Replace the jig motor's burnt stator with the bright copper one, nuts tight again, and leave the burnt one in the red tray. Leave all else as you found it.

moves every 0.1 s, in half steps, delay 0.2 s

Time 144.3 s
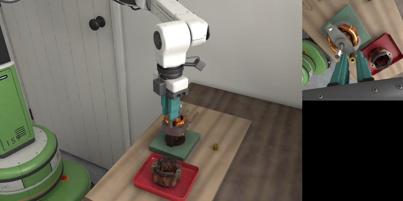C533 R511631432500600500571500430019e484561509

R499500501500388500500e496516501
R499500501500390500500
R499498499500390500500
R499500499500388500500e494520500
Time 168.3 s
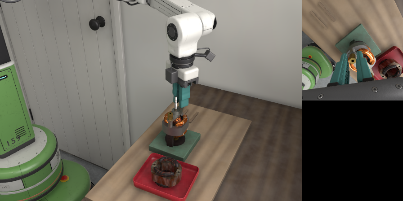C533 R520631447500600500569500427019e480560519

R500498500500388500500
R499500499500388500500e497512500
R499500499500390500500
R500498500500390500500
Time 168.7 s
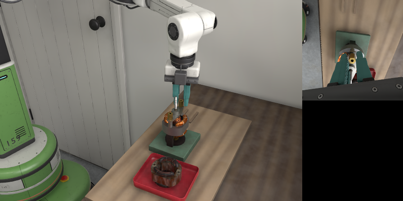C533 R520631447500600500599500489019e479562519

R500498500500388500500e496516498
R499500501500388500500
R500498500500390500500
R499500501501390501500e496518498
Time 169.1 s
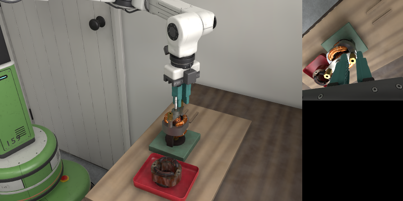C533 R520631447500600500570500572019e478566519

R500498500500388500500
R499500499500388500500e496518496
R499500499500390500500
R500498500500390500500
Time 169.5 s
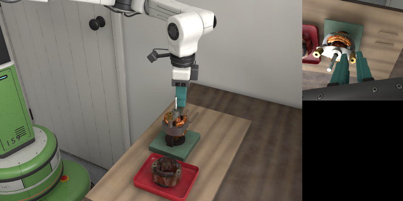C533 R519631447500600500497500600019e477570518

R500500500500388500500e495520497
R500498500500388500500
R500498500500390500500
R499500501500390500500e492526494
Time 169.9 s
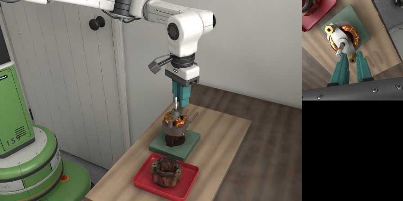C533 R519631447500600500433500574019e476574518

R500500500500396500500
R500498500500432500500
hold
hold
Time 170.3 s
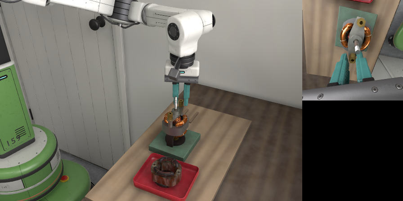C533 R520631447500600500400500505019e474579516

R500500500500500500481
hold
hold
hold
hold
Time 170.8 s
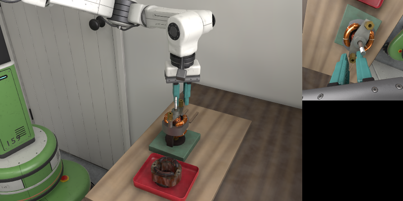C533 R520631447500600500400500493019e474580516

hold
R500500500501508499500
R500500500500546500500e505484503
R500500500500586500500
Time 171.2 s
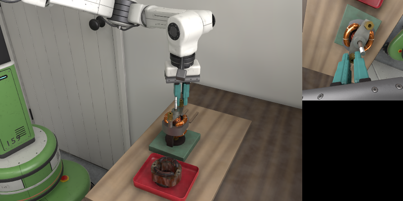C533 R519631447500600500400500493012e474580516

R500500500500606500500
R500500500500610500500e509470508
R500500500500612500500
R500500500500612500500
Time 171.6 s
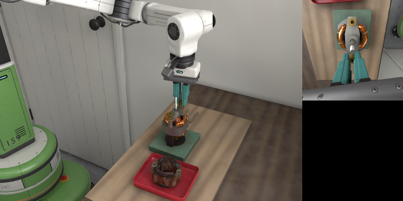C533 R519631447500600500410500543012e475577517

R500500500500610500500e507476505
R500500500500610500500
R500500500500612500500
R500500500500612500500e505478503
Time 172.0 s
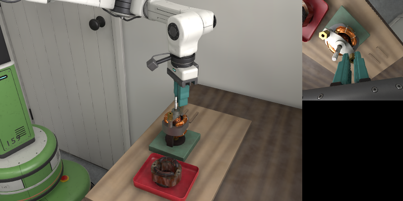C533 R519631447500600500478500598012e477570518

R500500500500610500500
R500500500500610500500
R500500500500612500500e504480502
R500500500500612500500
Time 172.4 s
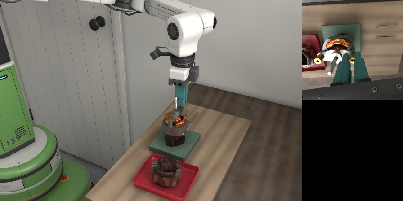C533 R519631447500600500546500589012e478567518

R500500500500612500500
R500500500500610500500e504482502
R500500500500610500500
R500500500500612500500
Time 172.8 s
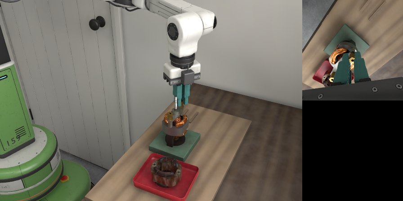C533 R520631447500600500596500528012e479563518

R500500500499612501500e503486500
R500500500499612501500
R500500500500610500500
R500500500500610500500e503486500
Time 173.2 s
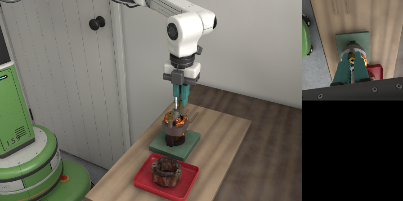C533 R520631447500600500581500441012e480559519

R500500500500612500500
R500500500500612500500
R500500500500612500500e501488501
R500500500500604500510
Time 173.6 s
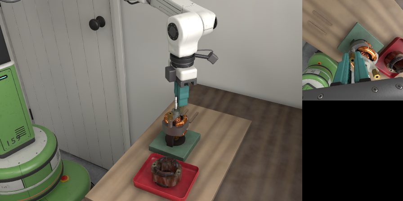C533 R520631447500600500524500403012e480557518

R500500500500566500507e499506501
hold
R500500500500504500500
hold
